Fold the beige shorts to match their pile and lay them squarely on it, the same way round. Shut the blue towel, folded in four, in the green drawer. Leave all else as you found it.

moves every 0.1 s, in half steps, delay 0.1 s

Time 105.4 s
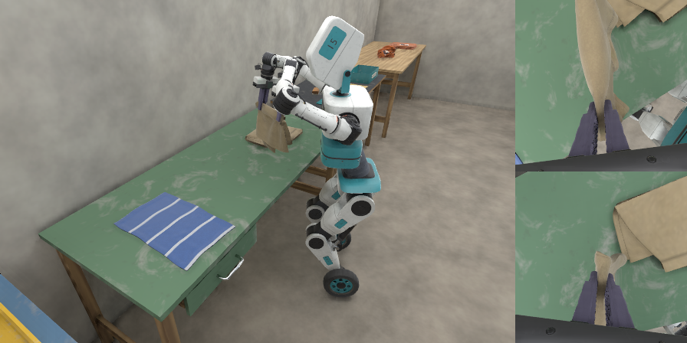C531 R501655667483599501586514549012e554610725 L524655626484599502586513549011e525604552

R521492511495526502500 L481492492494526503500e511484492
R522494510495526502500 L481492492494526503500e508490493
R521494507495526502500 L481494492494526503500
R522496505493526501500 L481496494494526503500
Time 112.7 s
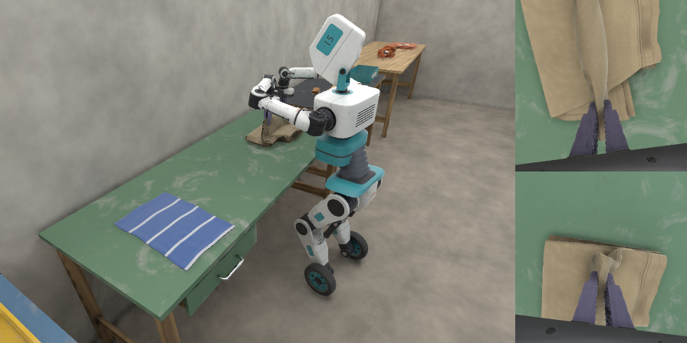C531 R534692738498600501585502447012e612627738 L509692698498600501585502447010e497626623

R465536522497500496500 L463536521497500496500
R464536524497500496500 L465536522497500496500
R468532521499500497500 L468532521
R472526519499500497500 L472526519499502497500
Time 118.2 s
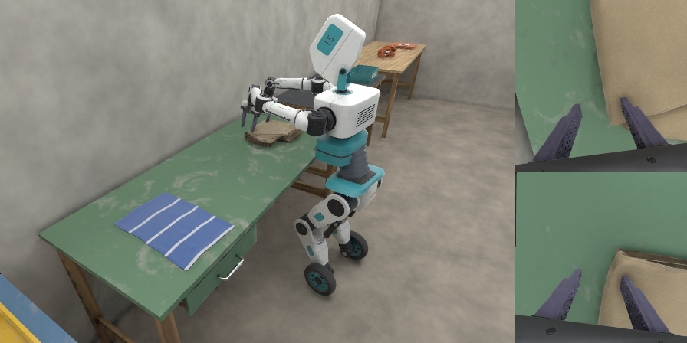C531 R503706757480597513582524448065e587640721 L478707717479597513582524448065e504637635

hold
R499510502
hold
hold
hold
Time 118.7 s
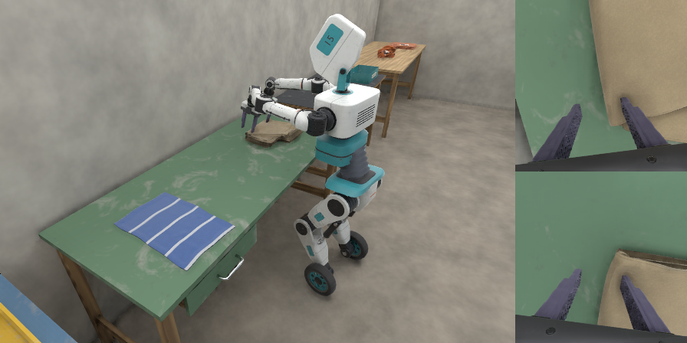C531 R503707757480597513582524448065e587640721 L478707718479597513582524448065e504637635

R500502500499498502500 L499498497
R503490499 L502486496
R508470498 L506466497
R513450493 L511448492
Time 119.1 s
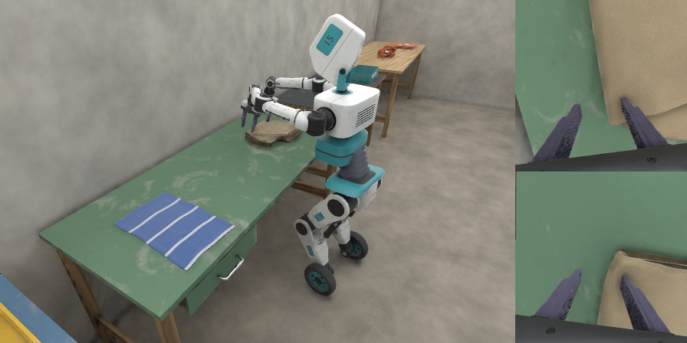C531 R504705757479597513582524449065e588639722 L479705717479597513582524448066e503636634

R520436488 L521436486500498500500
R527432480 L528432481
R534436475498498499500 L536436472498498499500e491454475
R539442471497496496500 L543442467497496496500
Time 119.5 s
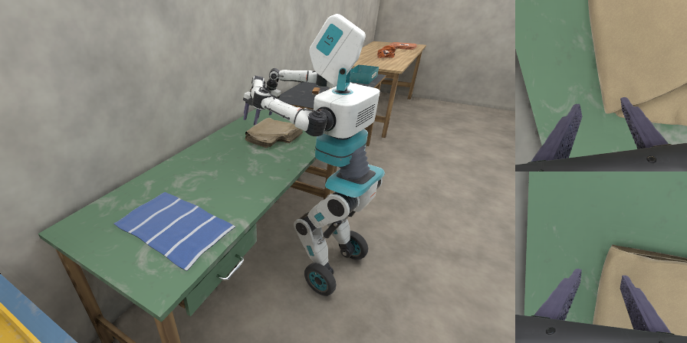C531 R509691753479597513582525449065e595631728 L484691714479597513582525449066e502629631

R541450467497494496500 L548450462497494496500
R541456463497492496500 L551456457497492496500
R543464459497492496500e539470517 L553462454497492496500
R541468458497490496500 L556468451497490496500
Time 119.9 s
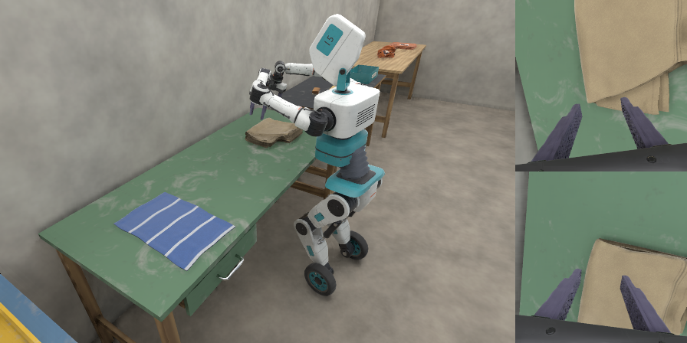C531 R518680746480597511585523453065e605624734 L495680705480597511585523453066e499620624

R544476458496490495500 L559476450497490494500
R544482458496490495500 L559480450497490494500
R539488462498490495500 L554486454497490496500
R533492465498490495500 L544492460497490496500
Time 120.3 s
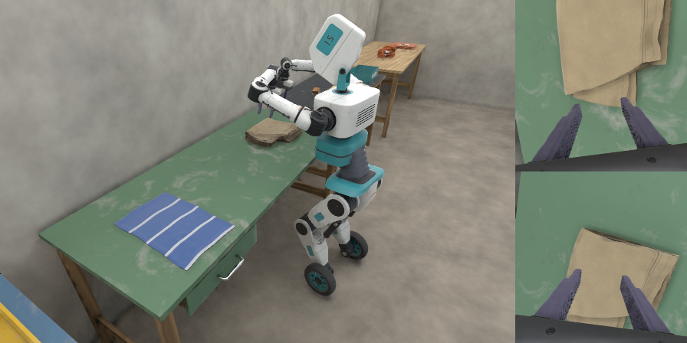C531 R528675737482598508589520459065e613619737 L508674694482598508589520459066e497615617

R522496476 L531498472
R514498487498496499500 L520500484497496496500
R507500492498498499500 L511500492
hold
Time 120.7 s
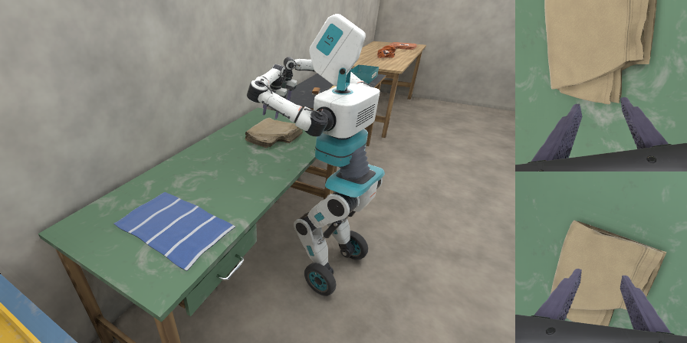C531 R532674732483598507591519463065e617618738 L514674688484598507591517463066e497613614

hold
hold
B498500503
B493500512
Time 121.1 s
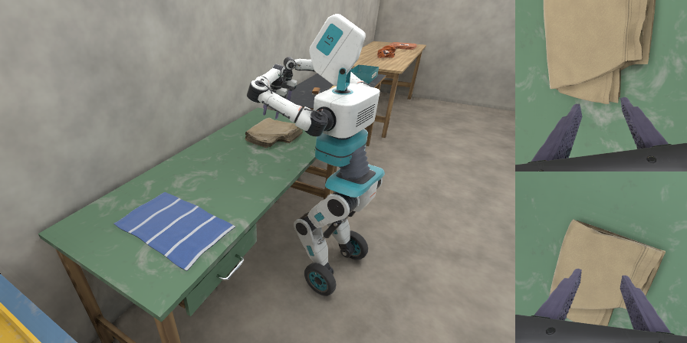C531 R532674732483598506591518463065e617618738 L514674688484599506591517463066e497613614

B487500526
L499498497 B480499539
R499498497 L497498496 B473499549
B468498558
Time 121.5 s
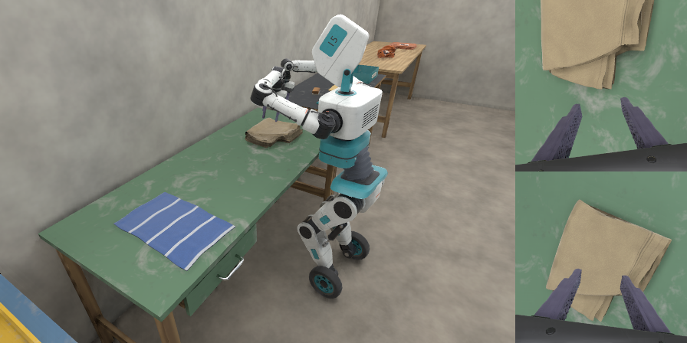C531 R527675719483598505594518472065e612618735 L513674674484599504594517472066e501613602

R499498497 B465498566
B462498571
B461497573
R501500498500498500500 L501500498 B462497572
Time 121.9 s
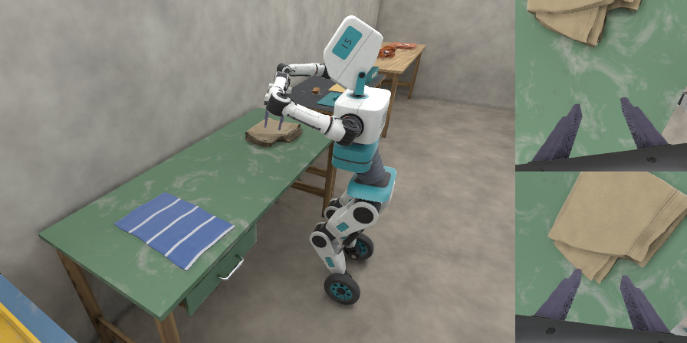C531 R520674689482598501598518492065e601618722 L516674642483599501598517492066e519613570

B463498569
B466498564
B470498557
L501500503 B475499548
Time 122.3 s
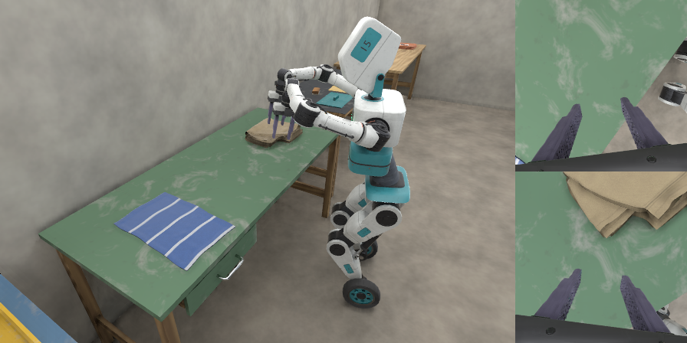C531 R521674657483598497598517514065e592618707 L526674611483599498598517513066e544614541

R500500504 B481499536
L499500502 B487499523
B494500511
R498502504500502500500 L498500504 B499500506
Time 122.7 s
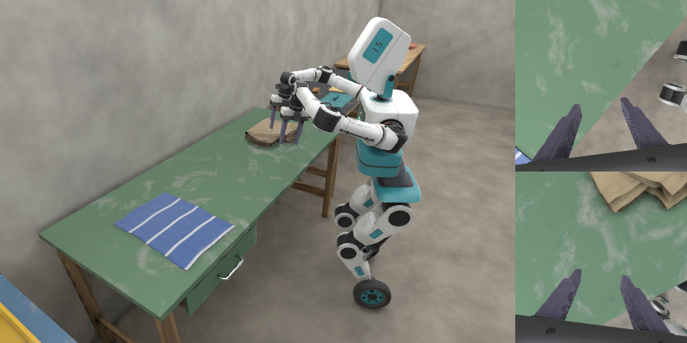C531 R523674644483598496596518523065e588618698 L534674598483599496596517522066e561613528

B501500510
B501500519
B500500528
B500500537
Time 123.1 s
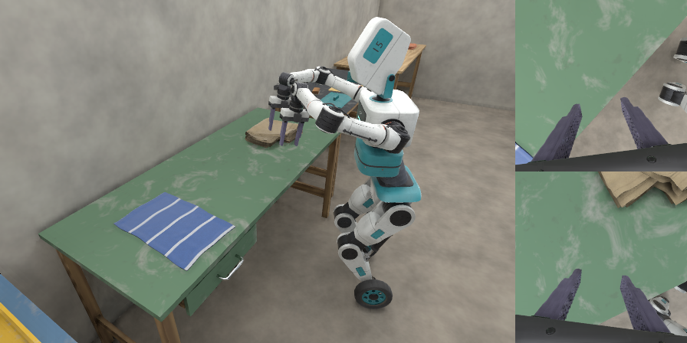C531 R521674640483598495595518525065e585618696 L533674594484599495595517525066e563613525

R501500498 L501500498 B500501545
B499501552
B499500558
R501498498 L501500498 B500499564
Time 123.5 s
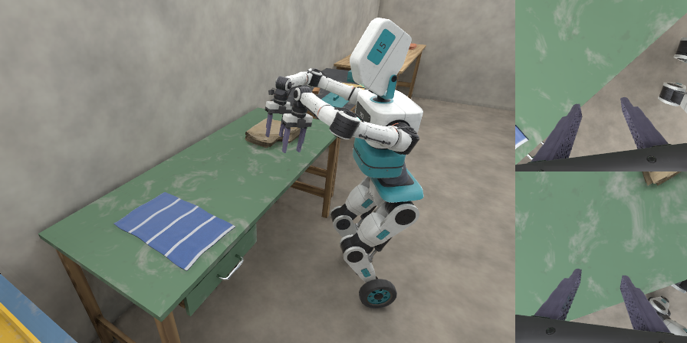C531 R516674618484598493590517540065e572618685 L535674575485599493590517540066e574613513

B500500569
B500500573
R501500498 B500500576
B500500578
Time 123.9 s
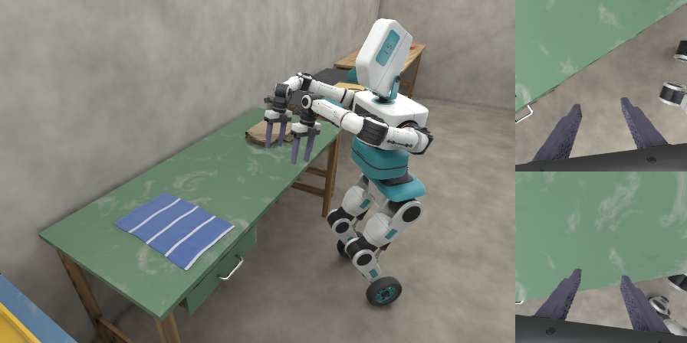C531 R515674591486598490581517556065e555618666 L542674552486599490581517556066e594614498

B500500578
R501500498 B500500578
B500500578
B500500576
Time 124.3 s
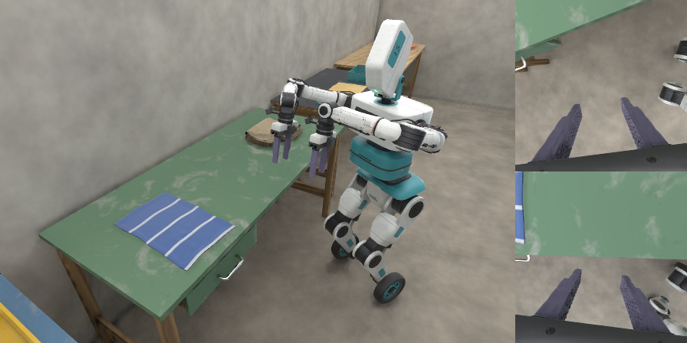C531 R522674553489598487562517576065e542618640 L558674524489599487562517576066e620614486

B500500573
B500500569
B500500564
B500500558
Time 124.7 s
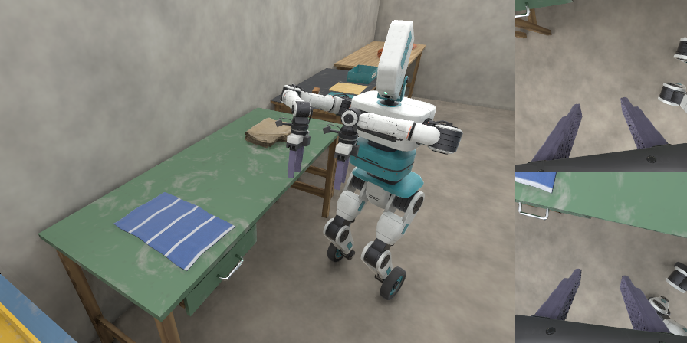C531 R535674525492598485544517588065e535618613 L577674504492599485544517588066e647614481

R499500502 B500500552
B500500545
B500500537
L499500502 B500500528
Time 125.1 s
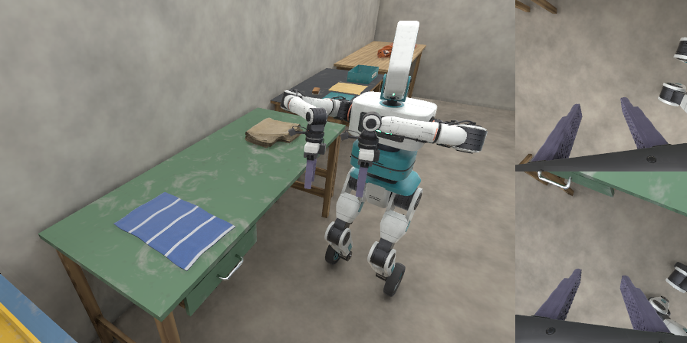C531 R548674508495598483529517594065e534618593 L593674493495599484530517594066e666614482

R497500501 B500500520
L497500501 B500500511
R499500502
R499500502
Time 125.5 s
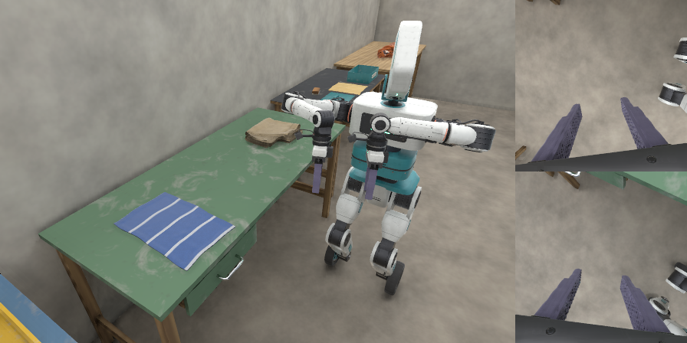C531 R552674502495598483524517595065e535618585 L598674490496599484524517595066e673614483

hold
L500500500
hold
hold
B503500502
